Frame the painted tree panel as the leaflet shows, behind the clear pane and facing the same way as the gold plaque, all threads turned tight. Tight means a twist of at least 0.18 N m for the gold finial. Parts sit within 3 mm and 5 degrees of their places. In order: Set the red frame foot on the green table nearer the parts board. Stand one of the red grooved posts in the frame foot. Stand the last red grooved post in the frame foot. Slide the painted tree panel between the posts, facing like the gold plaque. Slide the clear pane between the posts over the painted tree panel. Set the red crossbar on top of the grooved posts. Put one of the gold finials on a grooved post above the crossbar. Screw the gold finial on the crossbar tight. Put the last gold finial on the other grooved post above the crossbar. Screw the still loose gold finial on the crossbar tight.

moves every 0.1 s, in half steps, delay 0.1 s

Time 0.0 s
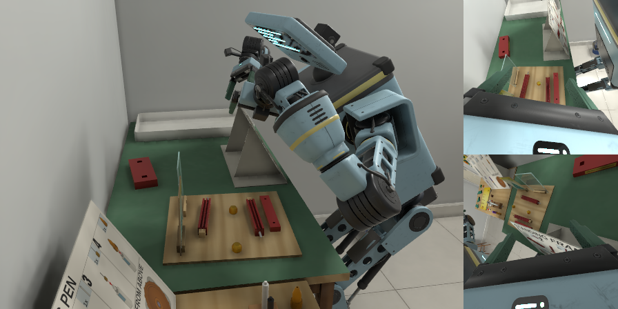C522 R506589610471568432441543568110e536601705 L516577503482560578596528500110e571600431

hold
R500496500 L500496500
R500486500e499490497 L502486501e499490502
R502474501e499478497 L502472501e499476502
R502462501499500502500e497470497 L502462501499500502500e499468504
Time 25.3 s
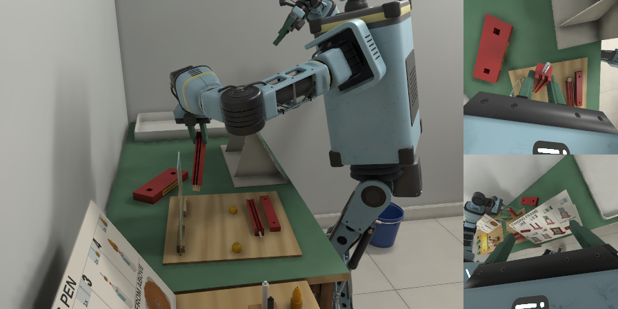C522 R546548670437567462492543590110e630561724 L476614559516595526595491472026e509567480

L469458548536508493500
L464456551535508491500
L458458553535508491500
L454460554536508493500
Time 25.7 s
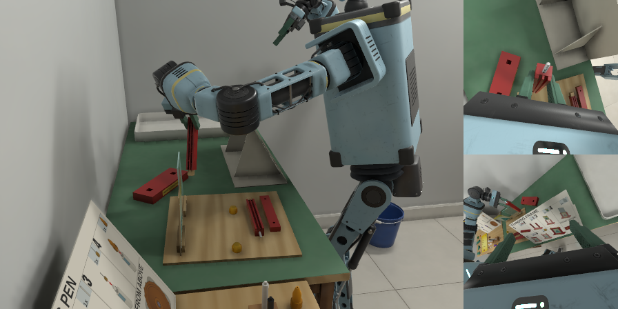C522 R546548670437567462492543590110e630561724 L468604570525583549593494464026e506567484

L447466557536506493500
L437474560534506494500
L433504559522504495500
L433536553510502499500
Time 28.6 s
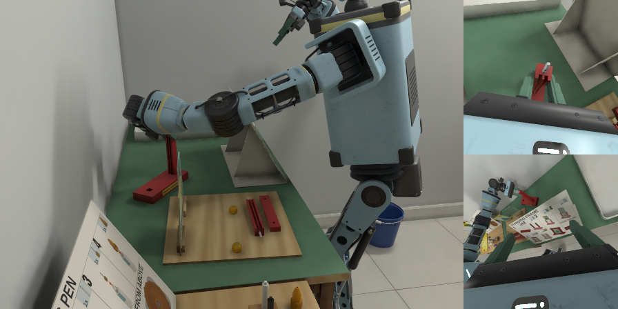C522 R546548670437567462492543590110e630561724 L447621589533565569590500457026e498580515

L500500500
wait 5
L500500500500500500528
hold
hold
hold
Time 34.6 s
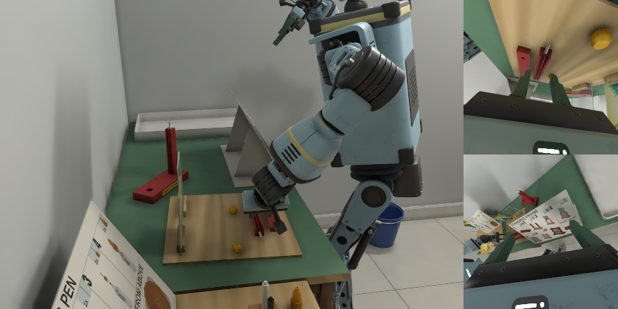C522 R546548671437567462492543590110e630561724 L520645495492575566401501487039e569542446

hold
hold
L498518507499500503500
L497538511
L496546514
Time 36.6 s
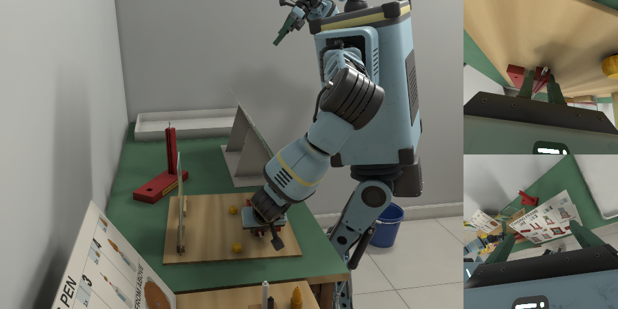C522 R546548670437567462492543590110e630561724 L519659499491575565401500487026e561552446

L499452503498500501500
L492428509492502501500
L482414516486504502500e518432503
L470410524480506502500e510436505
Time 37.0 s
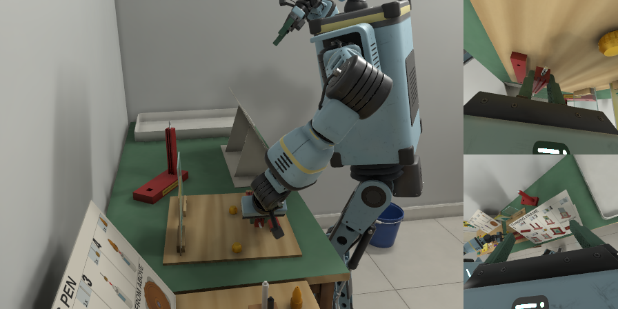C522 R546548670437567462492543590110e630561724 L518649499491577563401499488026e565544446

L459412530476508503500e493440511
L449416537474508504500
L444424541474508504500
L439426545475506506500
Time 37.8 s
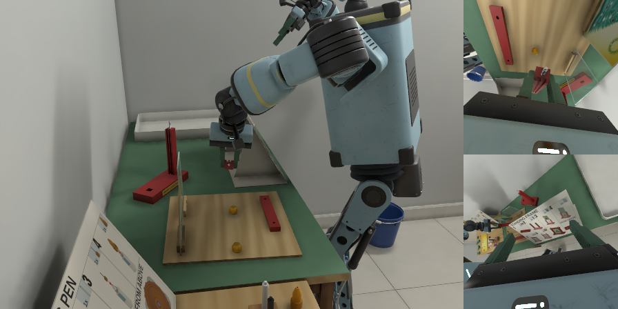C522 R546548670437567462492543590110e630561724 L497615516492595529400491501026e552530451

L426444551470510505500
L424444551468510506500
L423448550466508506500
L421452550466510506500e384592604
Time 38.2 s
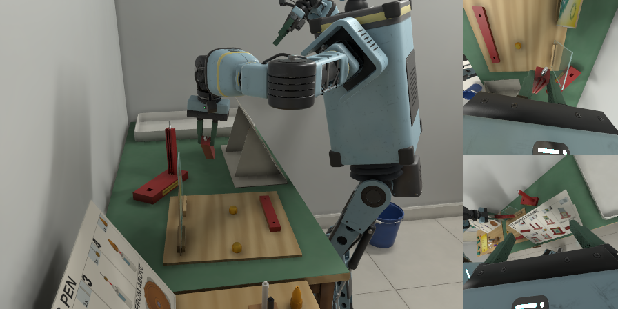C522 R546548670437568462492543590110e630561724 L481602526489599507401489511026e530549458

L424454551466510505500e395552613
L431460547468510504500e415510602
L437468541470510505500e436474581
L438474536473510507500e449450571
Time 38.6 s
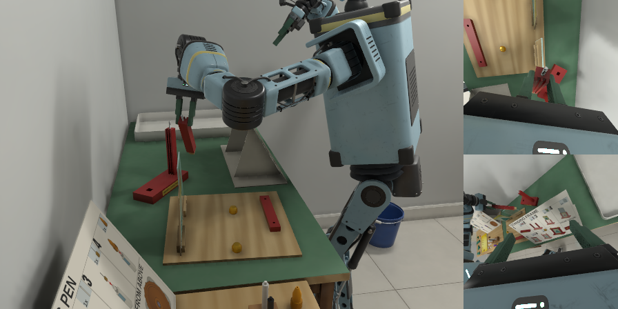C522 R546548671437568462492543590110e630561724 L465592537485597483403489520026e507562481

L432474538470510505500e453438578
L429478539466510506500e457440589
L427490540464510507500e465456593
L430502539464512507500e473466593
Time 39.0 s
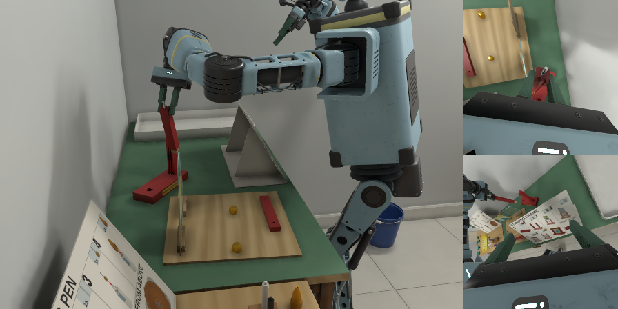C522 R546548670437568462492543590110e630561724 L450586545480590462405491529026e496550498

L436520535466512505500e479472593
L442540529466512505500e486480588
L454568521468510506500e492502580
L466582513475508506500e495526564
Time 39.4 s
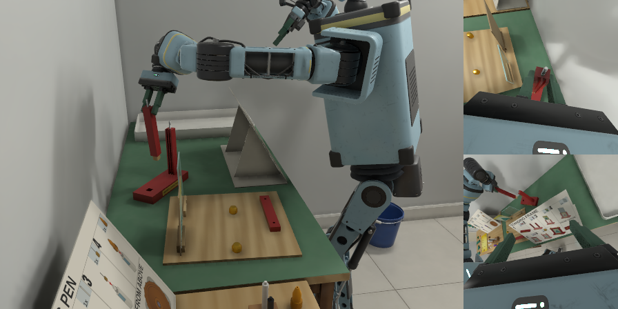C522 R546548670437568462492543590110e630561724 L436590553473576441407496538026e491544519

L482582504484508503500e497538543
L494572500490506501500
L497554499
L501542497499500498500
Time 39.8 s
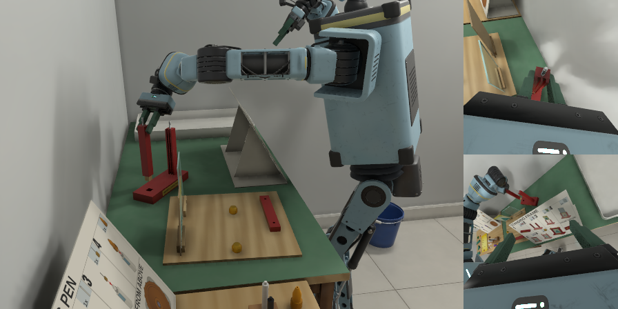C522 R546548670437567462491543590110e630561724 L431606555467566432409499542026e491550530

L502520499
L500506500
hold
hold
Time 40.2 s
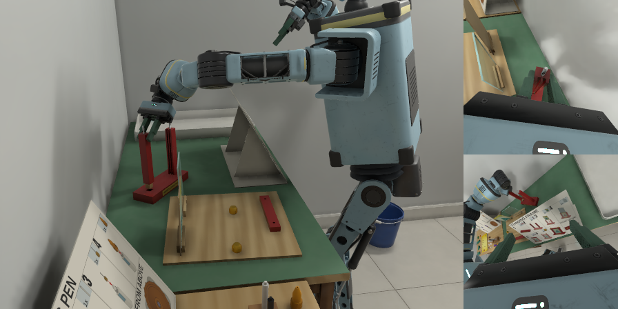C522 R546548670437567462492543590110e630561724 L431611555468566432409499542026e491553531

L500502500
L500506500
L501508502
L499508503
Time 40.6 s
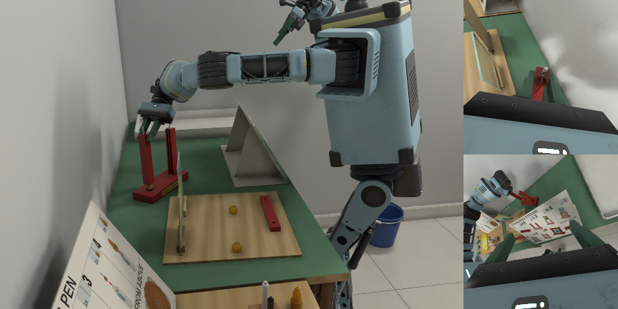C522 R546548670437567462492543590110e630561724 L431612555468566432409500542026e491554531

L498508501
L500508500
L500506500
L500506500
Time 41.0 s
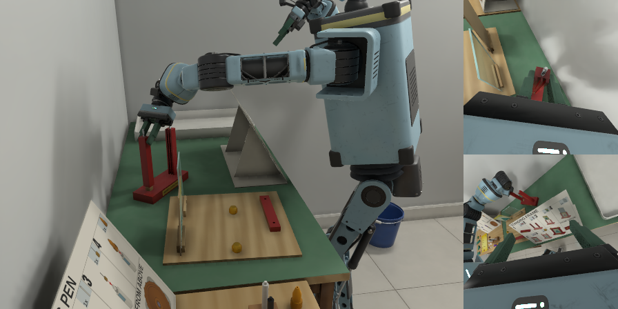C522 R546548670437567462492543590110e630561724 L431614555468566432409499542026e491555532

L500508500
L502510499
L502510499500502500500
L500510500
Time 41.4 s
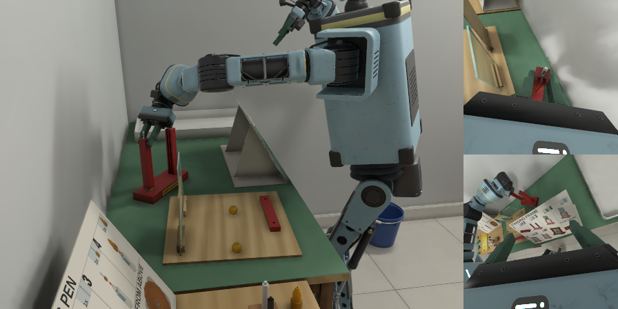C522 R546548670437567462492543590110e630561724 L431616555468566432409499543026e491556532

L500510500
L500510500
L500508500
hold
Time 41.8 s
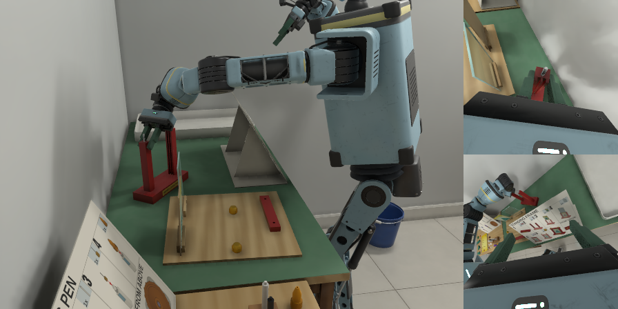C522 R546548670437567462492543590110e630561724 L431618555467566432410499543026e491557532

L500500500
hold
hold
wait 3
L500500500500500500528
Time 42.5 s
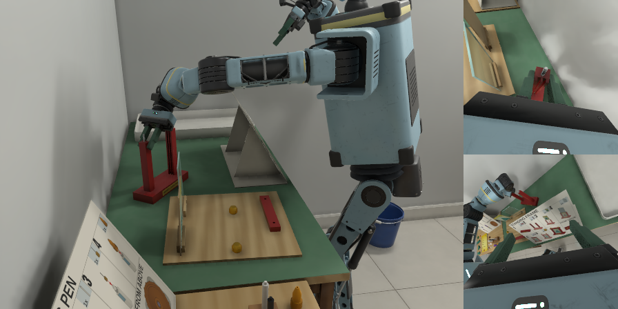C522 R546548670437567462492543590110e630561724 L431618555467566432410499543026e491557532

hold
hold
hold
hold
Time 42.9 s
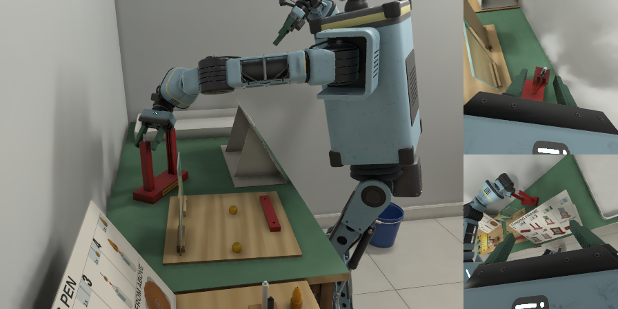C522 R546548670437567462492543590110e630561724 L431618555467566432410499543054e491557532

hold
L504480505
L508458512
L509448514
L511448507504498499500
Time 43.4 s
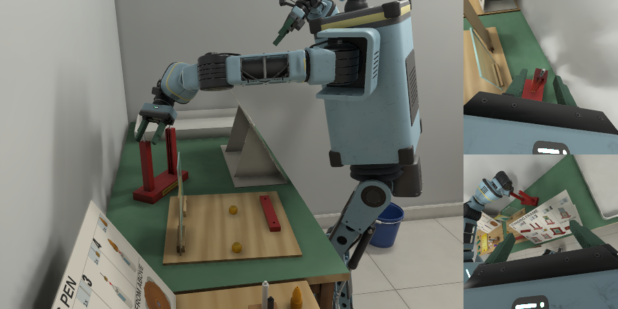C522 R546548670437567462492543590110e630561724 L432612557467566433410499543054e491555532

L523448480512490498500
L537452446520484498496e504464413
L545464418524482497500e512456387
L548476407526480496493e523466380
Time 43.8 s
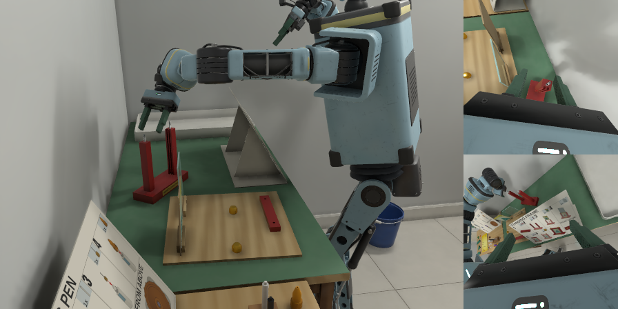C522 R546548671437567461491543590110e630561724 L438601550473573438407496536050e491548521

L549488403523480495500e532486376
L546490401523482495500e542496380
L546498399523482495500e553504382
L546498399524482497496e562506390
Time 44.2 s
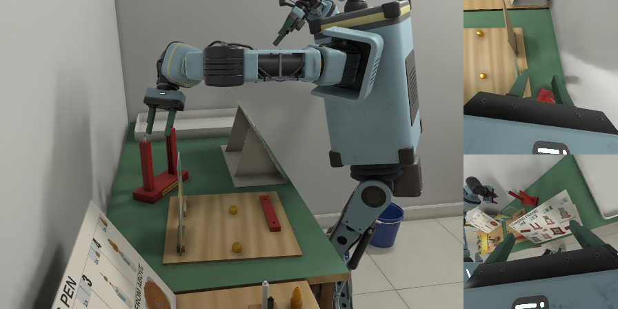C522 R546548671437567461492543590110e630561724 L448598529483584449403493522047e498544495

L548504401522482497500e570508396
L546508401522482497500
L545510404523480495500
L543516404525480494500
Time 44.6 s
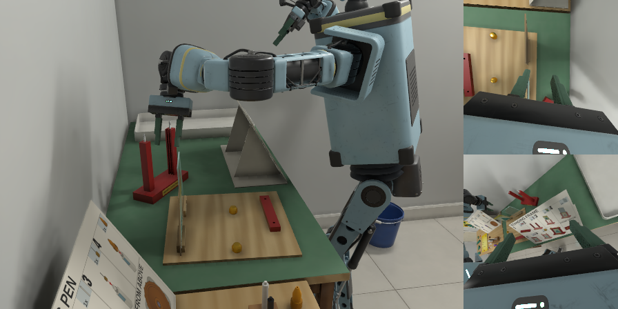C522 R546548670437567461491543590110e630561724 L458599507490593463401493508043e513546472

L542530409526482496500
L538540421524482497500
L524546450518486496500
L510544478510492497500
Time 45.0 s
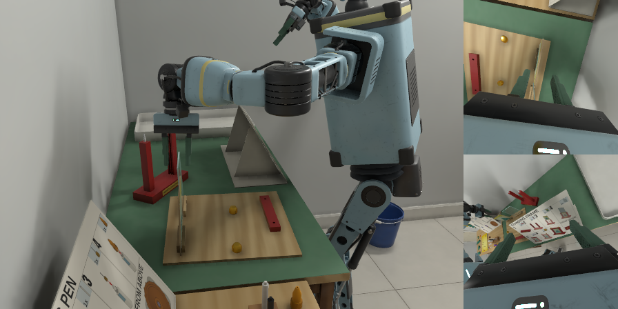C522 R546548670437567462491543590110e630561724 L467606489497598480400496493043e531549457

L500528494
hold
L500500500
hold
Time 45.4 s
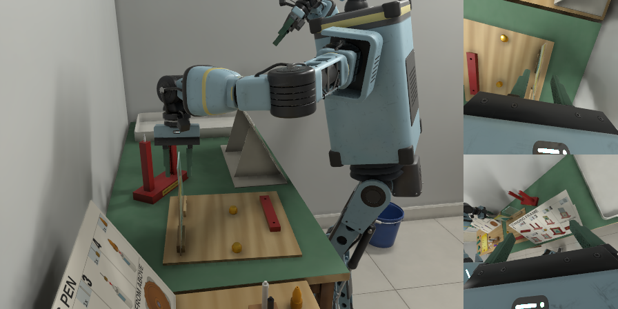C522 R546548671437567462492543590110e630561724 L467611487499599483400497490043e534550456

L500504500
L500524500
L500546500501498497500
L501550497
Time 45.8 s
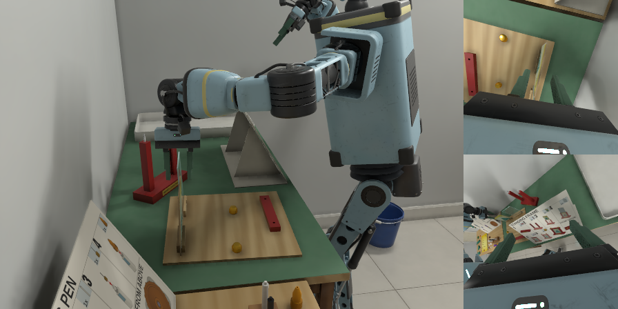C522 R546548671437567462492543590110e630561724 L467615487499599483401497490043e534550456

L499542498
L499524498
L500508500
hold
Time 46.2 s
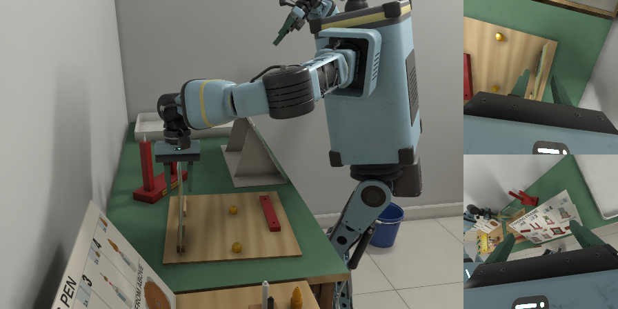C522 R546548670437567462492543590110e630561724 L467622487500599484401498490043e532551457

L502500499500500500460
L500500500500500500460
L500500500500500500461
hold
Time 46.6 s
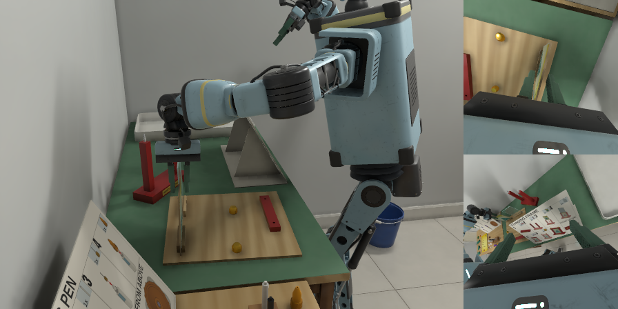C522 R546548670437567462492543590110e630561724 L467623487500599483401498490017e532551457

hold
hold
hold
hold
L500478500
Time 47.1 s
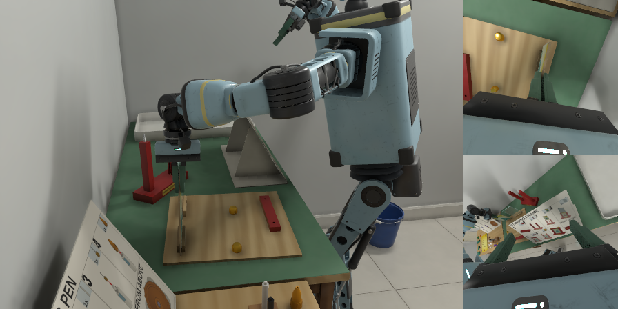C522 R546548670437567462492543590110e630561724 L467622487499599483401498490003e532551457

L501456502
L504442507499504498500
L507436517499510498500
L508428539499512498500
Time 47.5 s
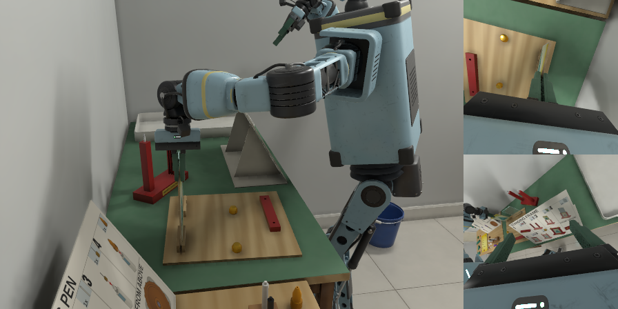C522 R546548670437567462492543590110e630561724 L468613488500599483400498492003e533550456

L511424560500514500500
L508420571500516500500
L505420574499516498500
L500424578499516498500
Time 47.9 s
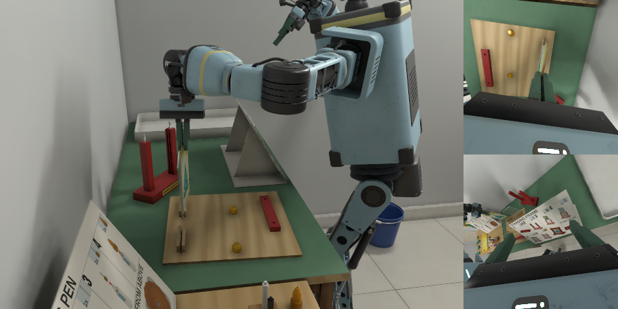C522 R546548670437567462492543590110e630561724 L470596501498599483400498503003e530548458

L494426580500514500500e448474540
L487428580500514500500e444466549
L484430581500514500500e445466553
L478434583500514500500e444464562
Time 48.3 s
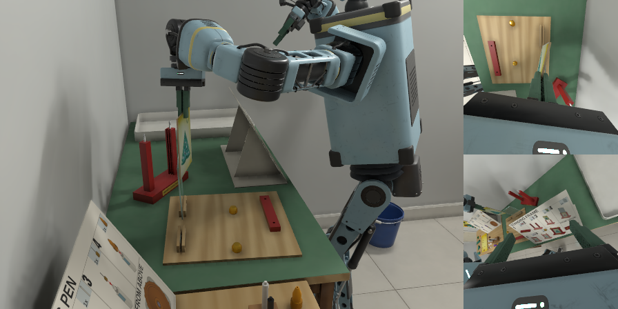C522 R546548670437567462492543590110e630561724 L468579518496598483401499514003e519543466

L472436584500514500500
L468440586500514500500e450456575
L465444587500514500500e460442578
L458450587500514500500e471430581
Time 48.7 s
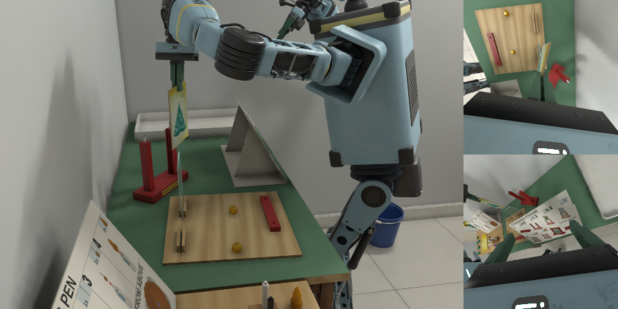C522 R546548670437568462492543590110e630561724 L462566537495598483403500525003e507535481

L454456586501514502500e475432588
L448464586501514502500
L441478586500514500500
L437498585500514500500
